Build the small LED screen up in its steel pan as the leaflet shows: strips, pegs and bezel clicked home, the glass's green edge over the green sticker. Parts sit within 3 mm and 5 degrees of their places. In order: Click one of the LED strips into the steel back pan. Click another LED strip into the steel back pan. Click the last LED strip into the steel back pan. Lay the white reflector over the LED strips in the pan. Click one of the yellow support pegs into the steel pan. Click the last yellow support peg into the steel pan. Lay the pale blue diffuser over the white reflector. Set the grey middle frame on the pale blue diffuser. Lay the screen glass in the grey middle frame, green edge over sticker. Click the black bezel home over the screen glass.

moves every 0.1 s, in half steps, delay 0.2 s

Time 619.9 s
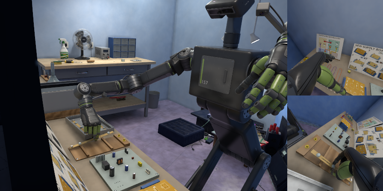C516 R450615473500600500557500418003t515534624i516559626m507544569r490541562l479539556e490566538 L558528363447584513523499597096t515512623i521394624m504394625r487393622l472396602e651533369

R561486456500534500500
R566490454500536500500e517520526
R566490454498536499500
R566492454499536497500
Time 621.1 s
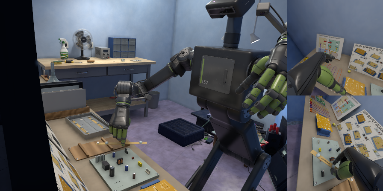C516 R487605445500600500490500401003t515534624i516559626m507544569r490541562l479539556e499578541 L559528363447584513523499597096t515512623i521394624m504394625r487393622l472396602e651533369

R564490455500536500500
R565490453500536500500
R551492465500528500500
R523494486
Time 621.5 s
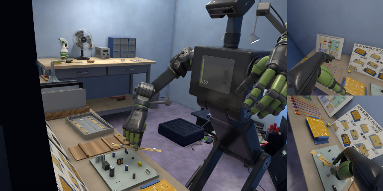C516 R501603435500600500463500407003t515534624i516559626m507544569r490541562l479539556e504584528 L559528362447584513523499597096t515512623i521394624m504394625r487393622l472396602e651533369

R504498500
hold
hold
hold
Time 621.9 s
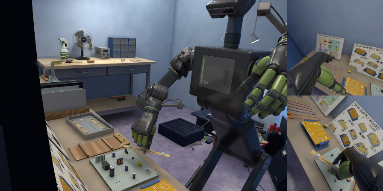C516 R508603430500600500452500412003t515534624i516559626m507544569r490541562l479539556e508587520 L559528362447584513523499597096t515512623i521394624m504394625r487393622l472396602e651533369

hold
B501495500
B501487500
B502478500
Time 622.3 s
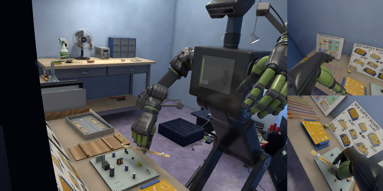C516 R508603430500600500452500412003t515534624i516559626m507544569r490541562l479539556e508587520 L559528363447584513523499597096t515512623i521394624m504394625r487393622l472396602e651533369

R494498509498502499500 B503469499
B504460499
B505453499
B506447500
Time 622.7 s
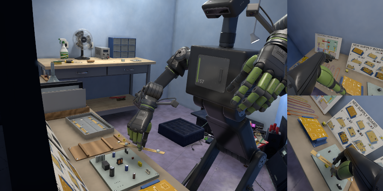C516 R504603435500600500452500412003t515534624i516559626m507544569r490541562l479539556e502587527 L555529367447584514523499597096t515512623i521394624m504394625r487393622l472396602e644533375

B506441499
B506436499
B507433499
B507431499
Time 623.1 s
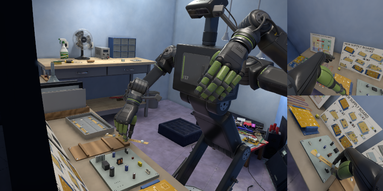C516 R487603454500600500451500413003t515534624i516559626m507544569r490541562l479539556e487587544 L537528386447584514523499597096t515512623i521394624m504394625r487393622l472396602e629533393

R501498503 B507430499
B507431499
B507432499
B507436499
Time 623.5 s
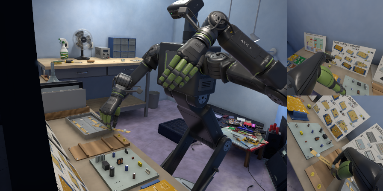C516 R470603474500600500451500413003t515534624i516559626m507544569r490541562l479539556e468587567 L520528406447584514524499597096t515512623i521394624m504394625r487393622l472396602e610533415

B507439499
B506445499
B505451500
B504458500
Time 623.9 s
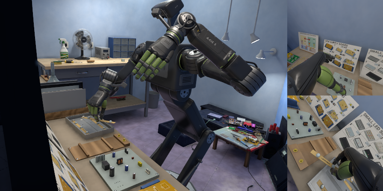C516 R448603498500600500451500413003t515534624i516559626m507544569r490541562l479539556e449587588 L498528430447584514524499597096t515512623i521394624m504394625r487393622l472396602e591533436

B503466499
B502475499
B502484500
hold
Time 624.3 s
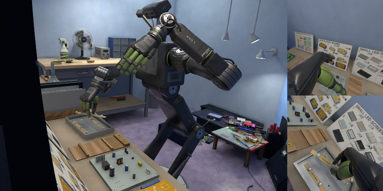C516 R436603513500600500451500413003t515534624i516559626m507544569r490541562l479539556e437587603 L485528445447584514524499597096t515512623i521394624m504394625r487393622l472396602e579533450

hold
hold
hold
hold
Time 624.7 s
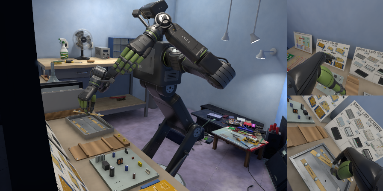C516 R433603516500600500451500413003t515534624i516559626m507544569r490541562l479539556e434587606 L483528448447584514524499597096t515512623i521394624m504394625r487393622l472396602e576533453

hold
hold
hold
hold
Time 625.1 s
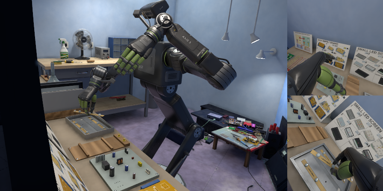C516 R434603516500600500451500413003t515534624i516559626m507544569r490541562l479539556e434587606 L483528448447584514524499597096t515512623i521394624m504394625r487393622l472396602e576533453

hold
R500510504500514500500
R500524504500526500500
R501528503500532500500
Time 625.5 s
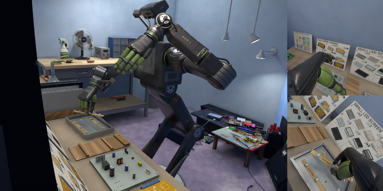C516 R434603516500600500451500413003t515534624i516559626m507544569r490541562l479539556e434587606 L483528447447584514524499597096t515512623i521394624m504394625r487393622l472396602e576533453

R501528503500532500500
R500528504499532502500
R502526505499530502500
R501516503500518500500
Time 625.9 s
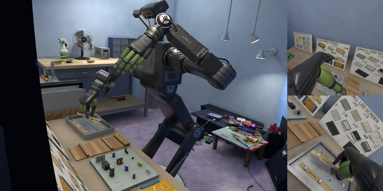C516 R434609516500600500433500426003t515534624i516559626m507544569r490541562l479539556e439591604 L483528447447584514524499597096t515512623i521394624m504394625r487393622l472396602e576533453

R501504503500506500500
hold
hold
R499498502
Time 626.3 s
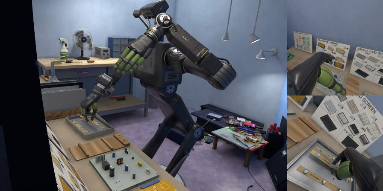C516 R434613516500600500423500436003t515534624i516559626m507544569r490541562l479539556e443593603 L483528447447584514524499597096t515512623i521394624m504394625r487393622l472396602e576533453

hold
R501506503505500504500
R504518506513502510500
R505524504514502512500
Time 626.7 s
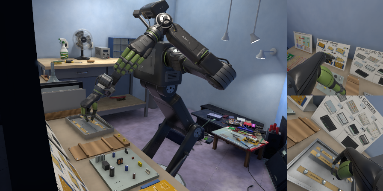C516 R434613516500600500423500436003t515534624i516559626m507544569r490541562l479539556e443593603 L483528447447584514524499597096t515512623i521394624m504394625r487393622l472396602e576533453

R503522503508500507500
R503516503
R500512504502500501500
R501506503
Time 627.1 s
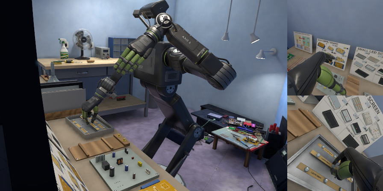C516 R434617517493599508423500436003t515534624i516559626m507544569r490541562l479539556e444593601 L483528447447584514524499597096t515512623i521394624m504394625r487393622l472396602e576533453

R502502501
hold
hold
Rt500502500i500498500
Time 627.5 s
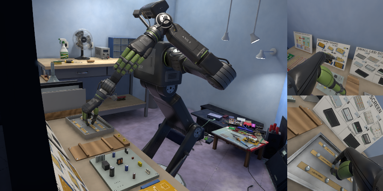C516 R434619517492599509423500437003t515534624i516559625m507544569r490541562l479539556e444593601 L483528448447584514524499597096t515512623i521394624m504394625r487393622l472396602e576533453

Rt500501500i501500500
Rt500498500i500502500
Rt500497500i499504500
Ri499504500
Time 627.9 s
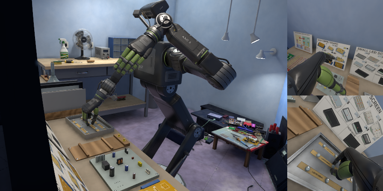C516 R434619517492599509423500437003t515533624i516559626m507544569r490541562l479539556e444593601 L483528447447584514524499597096t515512623i521394624m504394625r487393622l472396602e576533453

hold
Rt501497500i500504500
hold
Rt501497500i500503501
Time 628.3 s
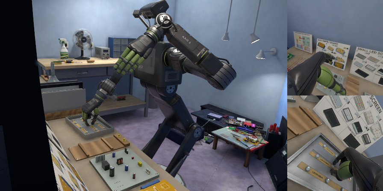C516 R434619517492599509423500436006t515532624i516561625m507544569r490541562l479539556e444593601 L483528447447584514524499597096t515512623i521394624m504394625r487393622l472396602e576533453

hold
hold
R499496502t500501500
R499490502
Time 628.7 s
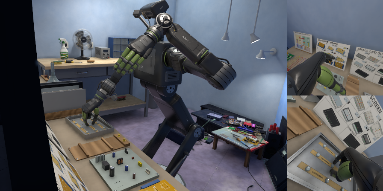C516 R434619517492599509423500436009t516529624i516563625m507544569r490541562l479539556e444593601 L483528447447584514524499597096t515512623i521394624m504394625r487393622l472396602e576533453

R499482502i500502500
R501480503i499500499m500500502r500500502l500500502
R503486503
R501492503t499500500m500500502
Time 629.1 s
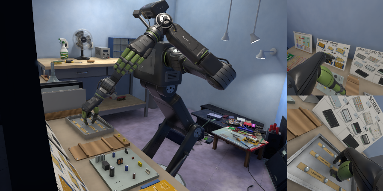C516 R434617517492599509423500437009t516530624i516565626m507544569r490541562l479539556e444593601 L483528447447584514524499597096t515512623i521394624m504394625r487393622l472396602e576533453

Rm500500502r500500502l500500502
Rm500500502
Rm500500502
Rr500499501
R500498504m499500501
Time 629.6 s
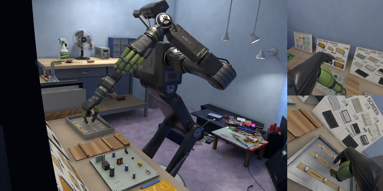C516 R434616517493599509423500436009t515530624i515564625m507543572r490541565l479539559e444593600 L483528447447584514524499597096t515512623i521394624m504394625r487393622l472396602e576533453

hold
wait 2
R497502501490500492500t500504500i500497500
R496504500482500486500
R497502501485500490500i500496500
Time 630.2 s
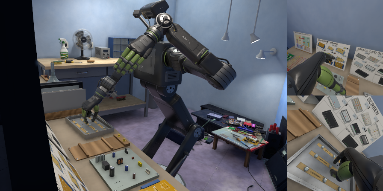C516 R434616517493599509423500436009t515530624i515564625m506543574r491540566l479539560e444593600 L483528447447584514524499597096t515512623i521394624m504394625r487393622l472396602e576533453

Rt500503500i500496500
Rt500503500i500496500
Rt500503500i500496500
R501502503t500503500i501496500e495496502
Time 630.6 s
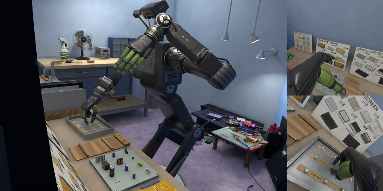C516 R434616517500600500423500436003t515534624i516561625m506543574r491540566l479539560e444594604 L483528448447584514524499597096t515512623i521394624m504394625r487393622l472396602e576533453

R499508502t500503500i501496500
R497508501t500503500i501496500
R496506498t500503500i500496500
R500504500t500501500i500499500
